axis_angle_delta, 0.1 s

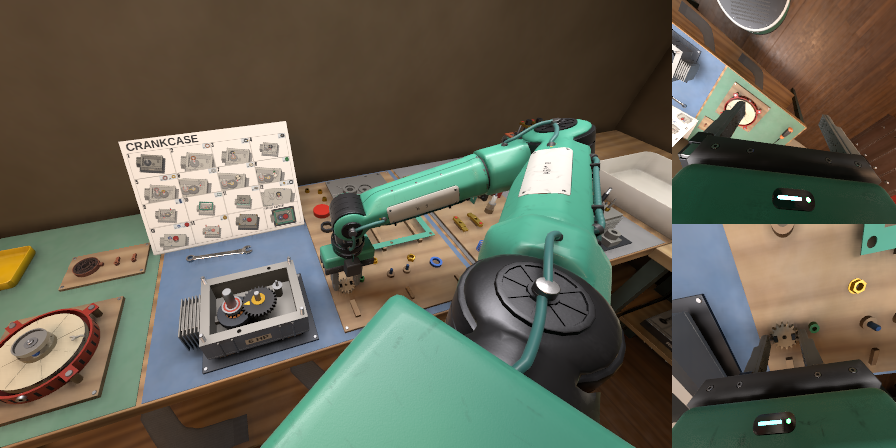R 371 -398 20, 0 0 -100, -52 -86 0, 42. L 464 316 429, 0 0 -100, 0 100 0, 110. Base. Head -49 42. Camera 108 -63 599, 49 -55 -67, -75 -66 0

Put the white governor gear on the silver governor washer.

right position: 0.0 -0.1 -0.1; rotation: 0.04 0.12 -0.99 0.5; gripper: 3.6
left position: 0.0 0.0 0.0
base: 0.0 0.0 0.0
head: 0.2 0.0
